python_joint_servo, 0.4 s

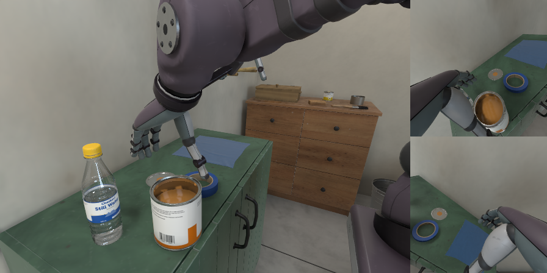R joints -11 -5 10 103 -34 55 28, 532 -227 321, 0 0 -100, 100 0 0, 114, tips 15 -24 137, 21 109 141, 4 109 141, -13 110 136, -28 111 118. L joints -10 0 10 119 -19 31 18, 525 127 186, -6 -20 -98, -97 23 1, 114, tips 15 19 139, 23 -128 134, 4 -131 139, -14 -128 133, -32 -119 113. Torso joints 407. Camera 307 434 373, 44 -83 -34, -88 -47 0
right.servo_j([-0.186, -0.083, 0.180, 1.797, -0.592, 0.966, 0.480])
right.gripper.move(0.114)
right.move_thumb(0.015, -0.024, 0.137)
right.move_index(0.021, 0.109, 0.141)
right.move_middle(0.004, 0.109, 0.141)
right.move_ring(-0.013, 0.110, 0.136)
right.move_little(-0.028, 0.111, 0.118)
left.servo_j([-0.168, -0.002, 0.170, 2.079, -0.327, 0.539, 0.308])
left.gripper.move(0.114)
left.move_thumb(0.015, 0.019, 0.139)
left.move_index(0.023, -0.128, 0.134)
left.move_middle(0.004, -0.131, 0.139)
left.move_ring(-0.014, -0.128, 0.133)
left.move_little(-0.032, -0.119, 0.113)
torso.move(0.407)

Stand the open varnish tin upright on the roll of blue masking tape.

left.servo_j([-0.160, 0.027, 0.162, 2.111, -0.276, 0.460, 0.254])
left.move_thumb(0.015, 0.016, 0.140)
left.move_index(0.022, -0.127, 0.134)
left.move_little(-0.032, -0.121, 0.112)
